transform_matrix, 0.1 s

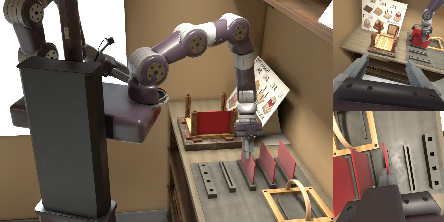R 223 -525 946, -40 -14 -91, -34 94 0, 4. L 335 -29 1169, 37 -75 -54, -90 -44 -1, 94. Base. Camera -1060 -523 1762, 87 21 -45, 24 -97 0
right matrix: -0.851 -0.342 -0.399 0.223 -0.311 0.940 -0.143 -0.525 0.423 0.002 -0.906 0.946; gripper: 0.004
left matrix: 0.229 -0.899 0.373 0.335 -0.490 -0.437 -0.754 -0.029 0.841 -0.010 -0.540 1.169; gripper: 0.094
base: 0.000 0.000 0.000

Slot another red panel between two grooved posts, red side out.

right matrix: -0.851 -0.344 -0.397 0.223 -0.311 0.939 -0.145 -0.525 0.423 0.000 -0.906 0.946; gripper: 0.000
left matrix: 0.228 -0.899 0.373 0.336 -0.489 -0.437 -0.755 -0.029 0.842 -0.010 -0.539 1.169
